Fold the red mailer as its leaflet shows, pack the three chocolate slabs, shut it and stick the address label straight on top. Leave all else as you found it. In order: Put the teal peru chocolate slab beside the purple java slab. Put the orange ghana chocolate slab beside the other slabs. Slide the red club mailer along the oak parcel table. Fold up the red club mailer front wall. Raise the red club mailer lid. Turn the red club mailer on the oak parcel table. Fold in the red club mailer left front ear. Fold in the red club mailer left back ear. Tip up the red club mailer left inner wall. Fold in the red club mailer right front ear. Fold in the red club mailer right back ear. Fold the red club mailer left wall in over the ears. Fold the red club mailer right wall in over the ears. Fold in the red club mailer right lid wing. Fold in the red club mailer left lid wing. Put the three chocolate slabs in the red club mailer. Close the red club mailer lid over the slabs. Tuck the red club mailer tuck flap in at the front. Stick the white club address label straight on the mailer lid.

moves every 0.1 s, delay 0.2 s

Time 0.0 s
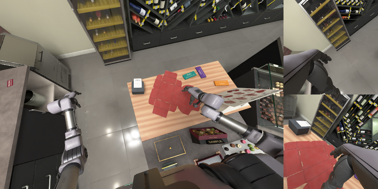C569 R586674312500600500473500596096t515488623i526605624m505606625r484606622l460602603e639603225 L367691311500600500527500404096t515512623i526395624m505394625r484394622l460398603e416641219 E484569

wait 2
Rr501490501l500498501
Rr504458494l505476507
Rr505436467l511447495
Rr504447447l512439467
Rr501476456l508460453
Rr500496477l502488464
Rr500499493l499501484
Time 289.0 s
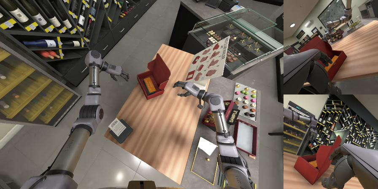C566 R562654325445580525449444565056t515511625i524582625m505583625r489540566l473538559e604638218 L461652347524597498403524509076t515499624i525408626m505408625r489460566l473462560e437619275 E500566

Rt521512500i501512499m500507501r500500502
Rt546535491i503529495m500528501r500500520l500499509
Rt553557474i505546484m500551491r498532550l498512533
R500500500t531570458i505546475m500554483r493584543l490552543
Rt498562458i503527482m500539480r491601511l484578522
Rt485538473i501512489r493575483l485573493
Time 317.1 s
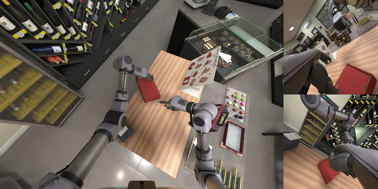C566 R544654295480597514421476556000t533578595i526610622m505540564r489538559l473536554e579652206 L503653346523597510403522511096t515513623i526394624m505394625r489460566l473462560e466623268 E500566

R500500500
hold
hold
hold
B501502498
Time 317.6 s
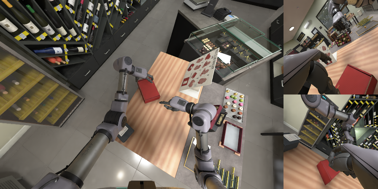C566 R544656295480597514421475556000t533578595i526610622m505540564r489538559l473536554e579651205 L503655346523597510403522511096t515513623i526394624m505394625r489460566l473462560e466623268 E500566

B503509490
B507520477
B512533462
B517543451
L499499501 B521551442
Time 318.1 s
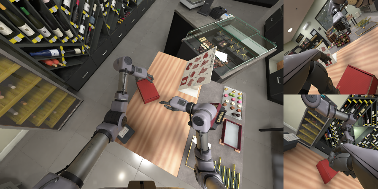C566 R544656295480597514421475556000t533578595i526610622m505540564r489538559l473536554e581651206 L503655346523597510403522511096t515513623i526394624m505394625r489460566l473462560e467623267 E500566

B522555437
B523558433
B524558433
B524556435
B521550441
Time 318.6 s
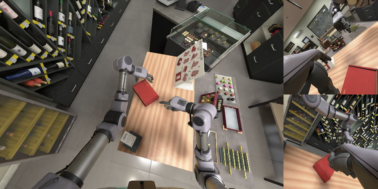C566 R544656295480597514421475556000t533578595i526610622m505540564r489538559l473536554e582651206 L503655346523597510403522511096t515513623i526394624m505394625r489460566l473462560e467622266 E500566

B517542451
B513534460
B508522475
B504511488
hold
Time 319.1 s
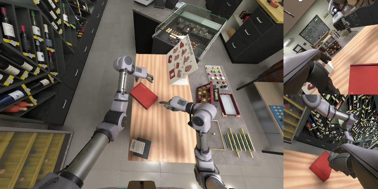C566 R544656295479597514421475556000t533578595i526610622m505540564r489538559l473536554e581651205 L503655346523597510403522511096t515513623i526394624m505394625r489460566l473462560e467622267 E500566

hold
hold
hold
hold
hold
L496507481499502496500t501497501i499505501m500503500
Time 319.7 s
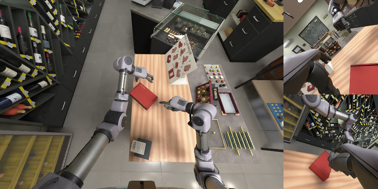C566 R544656295480597514421475556000t533578595i526610622m505540564r489538559l473536554e579651205 L503655346523597510403522511096t515513623i526394624m505394625r489460566l473462560e466623268 E500566

L491515461498503492500t500494501i499509501m500506500
L486520452497503491500t500491501i499511501m500509500
L484518454496503490500t500490501i499511500m500510500
L483517455496503490500t500489500i499510500m500511500
L483518454496503490500t500489500i499511500m500511500
